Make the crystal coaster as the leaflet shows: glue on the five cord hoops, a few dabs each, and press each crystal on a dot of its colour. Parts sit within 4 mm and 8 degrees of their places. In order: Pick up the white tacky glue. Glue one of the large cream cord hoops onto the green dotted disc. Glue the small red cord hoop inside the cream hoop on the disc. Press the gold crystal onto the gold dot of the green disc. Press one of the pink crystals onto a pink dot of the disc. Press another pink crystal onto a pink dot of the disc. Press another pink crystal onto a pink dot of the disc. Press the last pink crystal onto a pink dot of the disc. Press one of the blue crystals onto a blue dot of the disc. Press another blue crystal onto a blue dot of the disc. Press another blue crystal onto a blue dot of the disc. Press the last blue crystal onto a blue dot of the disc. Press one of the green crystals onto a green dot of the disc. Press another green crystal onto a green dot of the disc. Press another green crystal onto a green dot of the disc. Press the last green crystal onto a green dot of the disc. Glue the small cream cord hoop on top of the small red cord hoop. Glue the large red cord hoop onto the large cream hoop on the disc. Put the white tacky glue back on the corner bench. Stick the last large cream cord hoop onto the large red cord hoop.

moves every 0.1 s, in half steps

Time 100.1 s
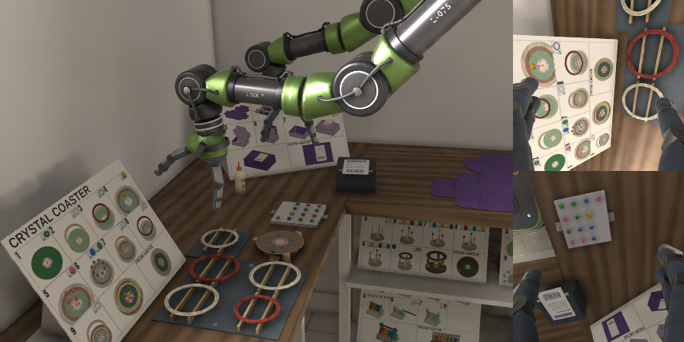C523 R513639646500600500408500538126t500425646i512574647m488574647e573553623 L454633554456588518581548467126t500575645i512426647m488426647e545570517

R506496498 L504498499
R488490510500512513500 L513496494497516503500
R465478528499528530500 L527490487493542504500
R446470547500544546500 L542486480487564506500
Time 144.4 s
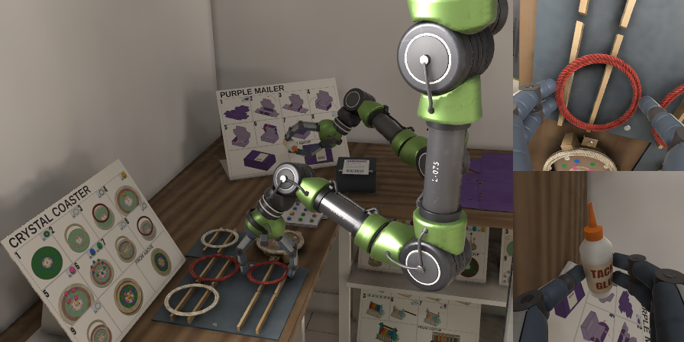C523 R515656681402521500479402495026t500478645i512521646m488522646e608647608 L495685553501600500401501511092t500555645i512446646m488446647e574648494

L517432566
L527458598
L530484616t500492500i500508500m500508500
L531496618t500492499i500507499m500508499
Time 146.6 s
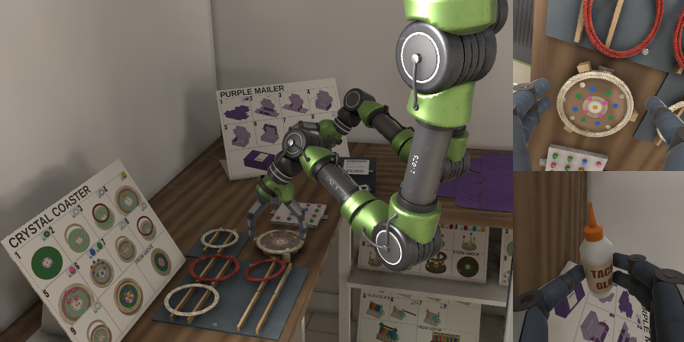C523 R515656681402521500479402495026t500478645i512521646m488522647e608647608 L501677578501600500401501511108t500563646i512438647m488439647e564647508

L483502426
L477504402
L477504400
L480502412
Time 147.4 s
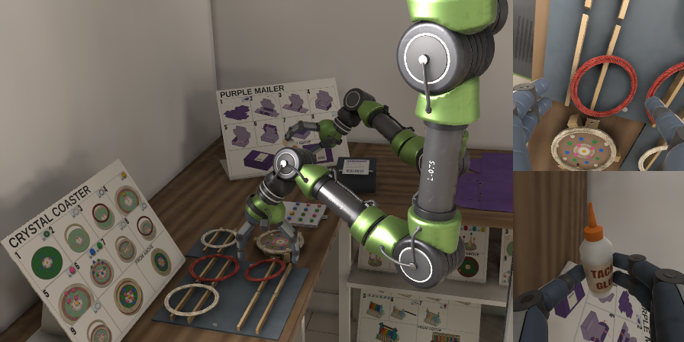C523 R515656681402521500479402495026t500478645i512521646m488522647e608647608 L495679554501600500401501511108t500563646i512438647m488439647e572648495

L498530482
L501524491
hold
hold
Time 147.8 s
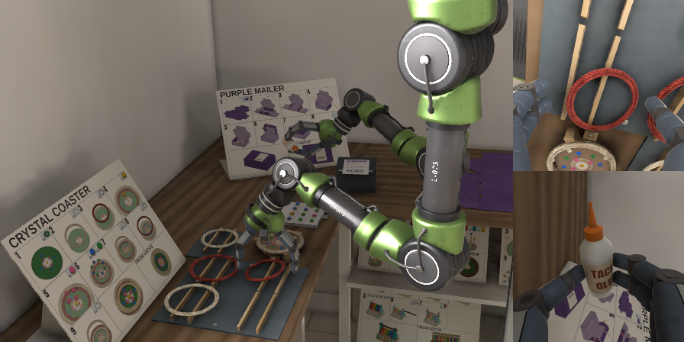C523 R515656681402521500479402495026t500478645i512521646m488522647e608647608 L495683552501600500401501511108t500563646i512438647m488439647e574648494

hold
hold
L528500510500490500500
L555504520500478500500
L571506526500472500500
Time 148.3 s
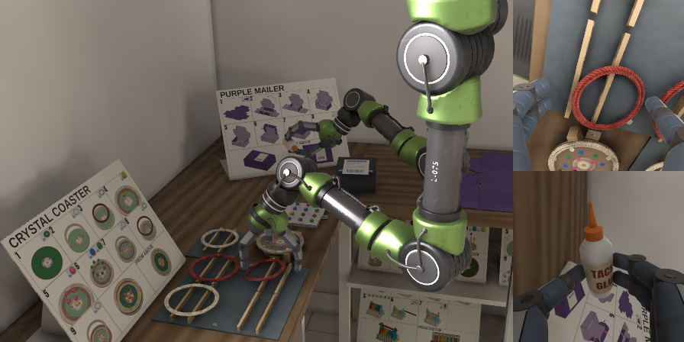C523 R515656681402521500479402495026t500478645i512521646m488522647e608647608 L498683554501600500400501506108t500563646i512438647m488439647e574648493

L570506522501474502500
L559504508500480500500
L551506494500486500500
L541506483
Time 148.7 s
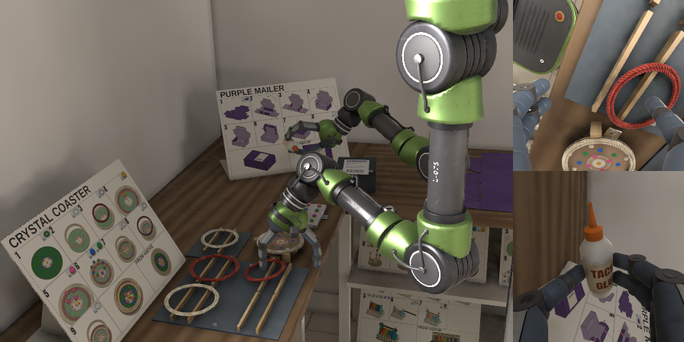C523 R515656681402521500479402495026t500478645i512521646m488522647e608647608 L509684556501600500400501493108t500563646i512438647m488439647e576648490

L532506475
L526502475
L525502473
L525500473
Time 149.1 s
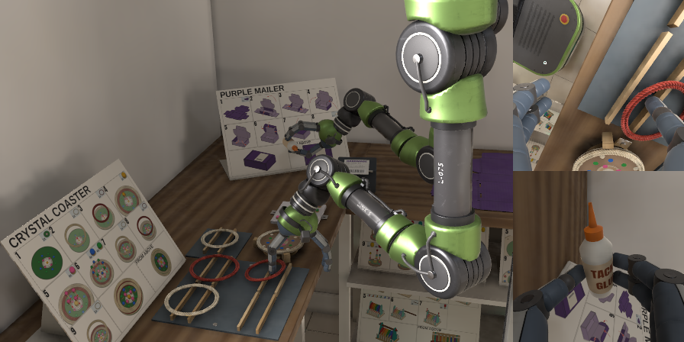C523 R515656681402521500479402495026t500478645i512521646m488522647e608647608 L514685552501600500400501492108t500563646i512438647m488439647e580647485

L525500473
L525500473
L525500473
L523500474
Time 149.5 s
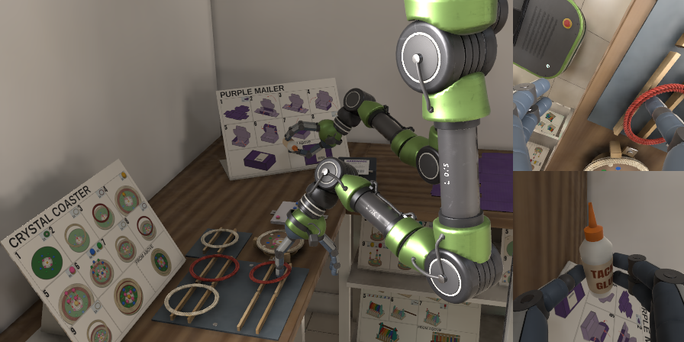C523 R515656681402521500479402495026t500478645i512521646m488522647e608647608 L517685549501600500400501492108t500563646i512438647m488439647e583646480

L520500477
L514498483
L503498491
L470490505
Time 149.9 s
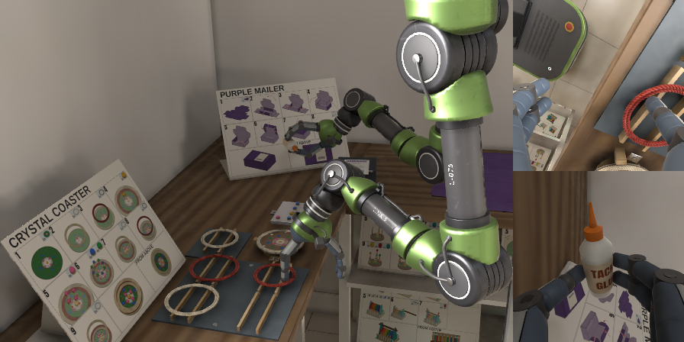C523 R515656681402521500479402495026t500478645i512521646m488522647e608647608 L520685545501600500400501492108t500563646i512438647m488439647e585645476

L434482517
L411482524
Rm500493498 L408488521
L419496517
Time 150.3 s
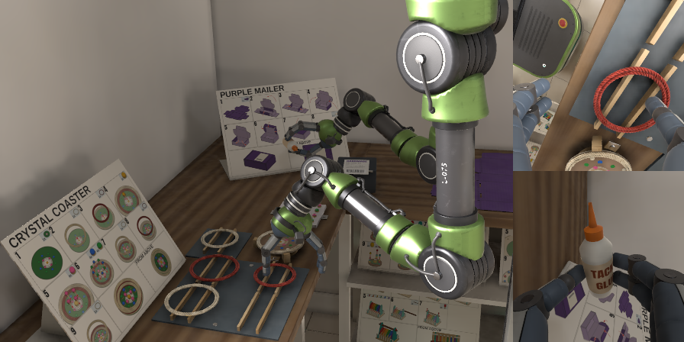C523 R515656681402521500479402495026t500478645i512521646m488522646e608647608 L508683548501600500400501492108t500563646i512438647m488438647e580647486

L435498512
L458498507
hold
hold
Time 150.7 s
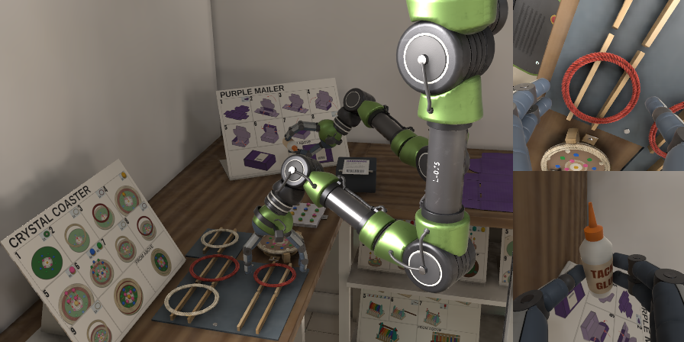C523 R515656681402521500479402495026t500478645i512521646m488522646e608647608 L499683550501600500400501492108t500563646i512438647m488438647e575648492

hold
hold
L501516497t500495500i500504500m500504500
L501528497
L501528496502500499500i500504500m500504500
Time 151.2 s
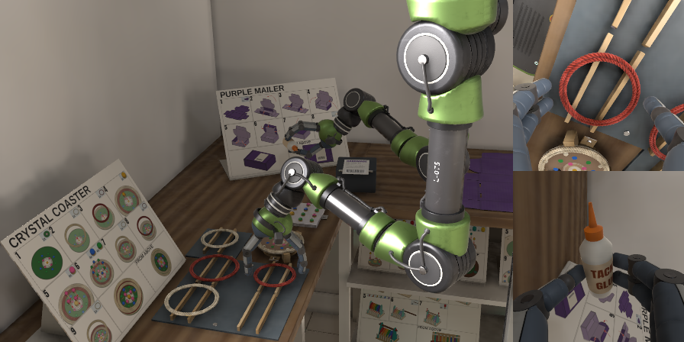C523 R515656681402521500479402495026t500478645i512521646m488522646e608647608 L499685550501600499400501492102t500560646i512441647m488441647e576648492

Lt500495500i500504500m500504500
Lt500495500i500505500m500504500
Lt500495500m500505500
Lt500501500i500500499m500500499
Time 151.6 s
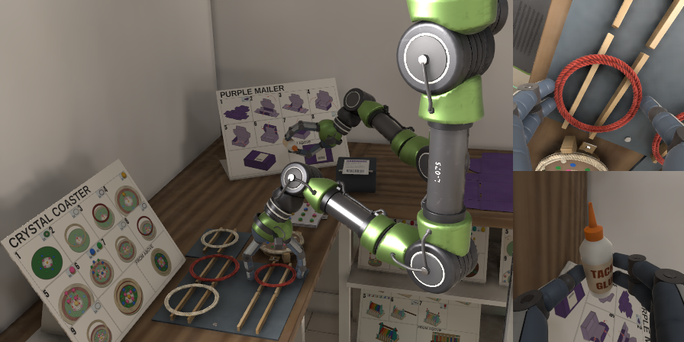C523 R515656681402521500479402495026t500478645i512521646m488522646e608647608 L499687550501600500400501492094t500556645i512444647m488445647e576648491

Lt500497500i500502500m500502500
Lt500492501i500505501m500505501
Lt500489501i500507501m500507501
L502496499i500508501m500507501
L502490499i500509501m500509501
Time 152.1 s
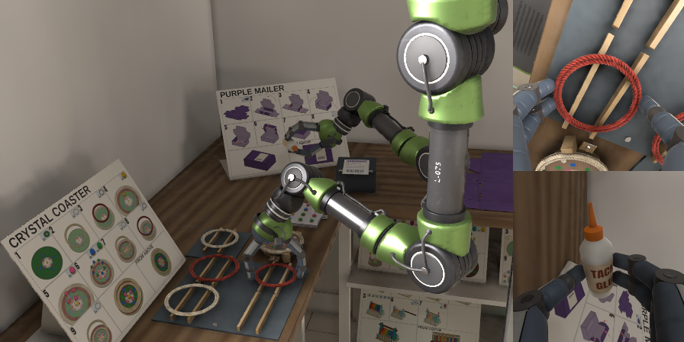C523 R515656681402521500479402495026t500478645i512521646m488522646e608647608 L499687550501600500400501492093t500554646i512444647m488445647e576648491

L500484500t500491500
L500480500
hold
L501490497
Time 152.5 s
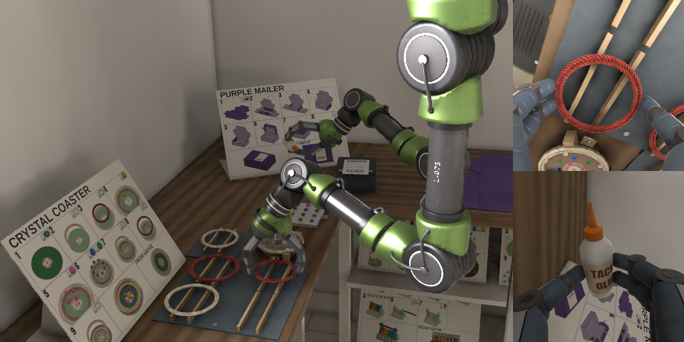C523 R515656681402521500479402495026t500478645i512521646m488522646e608647608 L499684550501600500400501492093t500555645i512445647m488445647e576648492

hold
hold
hold
L505472522
L507448548
